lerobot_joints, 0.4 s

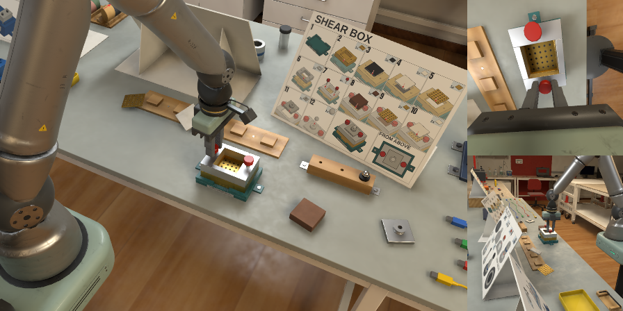R joints 28 22 5 123 -3 36 -105, 423 -164 87, 0 0 -100, -100 8 0, 23. Torso joints 530. Base. Camera -204 -481 802, 63 27 -73, 43 -90 5
{"j1.pos": 27.7, "j2.pos": 21.7, "j3.pos": 5.3, "j4.pos": 122.6, "j5.pos": -3.5, "j6.pos": 35.8, "j7.pos": -105.1, "grip.pos": 20, "t1.pos": 530.3, "forward.pos": 0.0, "left.pos": 0.0, "turn_left.pos": 0.0}

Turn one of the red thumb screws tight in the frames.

{"j1.pos": 18.3, "j2.pos": 21.9, "j3.pos": -5.4, "j4.pos": 122.3, "j5.pos": 3.2, "j6.pos": 36.0, "j7.pos": -64.0, "grip.pos": 0, "t1.pos": 530.3, "forward.pos": 0.0, "left.pos": 0.0, "turn_left.pos": 0.0}
